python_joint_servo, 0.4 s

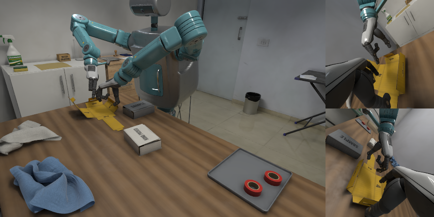R joints 129 37 -125 124 59 -31 48, 486 -62 73, 12 2 -99, 55 83 8, 55, tips 15 -1 124, 15 93 127, 7 44 74. L joints 131 34 -134 121 48 -17 59, 488 56 55, 10 -12 -99, -50 85 -15, 38, tips 15 -10 116, 15 -82 114, 6 -44 74. Torso joints 189. Base. Camera 948 803 408, -69 -60 -40, -67 74 3
right.servo_j([2.251, 0.643, -2.175, 2.162, 1.037, -0.545, 0.840])
right.gripper.move(0.055)
right.move_thumb(0.015, -0.001, 0.124)
right.move_index(0.015, 0.093, 0.127)
right.move_middle(0.007, 0.044, 0.074)
left.servo_j([2.292, 0.596, -2.344, 2.116, 0.835, -0.292, 1.027])
left.gripper.move(0.038)
left.move_thumb(0.015, -0.010, 0.116)
left.move_index(0.015, -0.082, 0.114)
left.move_middle(0.006, -0.044, 0.074)
torso.move(0.189)
base.move(0.000, 0.000, 0.000)

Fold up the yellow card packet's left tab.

right.servo_j([2.263, 0.500, -2.146, 2.158, 1.010, -0.550, 0.755])
right.gripper.move(0.053)
right.move_thumb(0.015, 0.001, 0.125)
right.move_index(0.015, 0.098, 0.125)
left.servo_j([2.204, 0.702, -2.250, 2.141, 0.799, -0.458, 1.234])
left.move_thumb(0.015, -0.010, 0.115)
left.move_index(0.015, -0.082, 0.113)
left.move_middle(0.007, -0.044, 0.073)
torso.move(0.187)
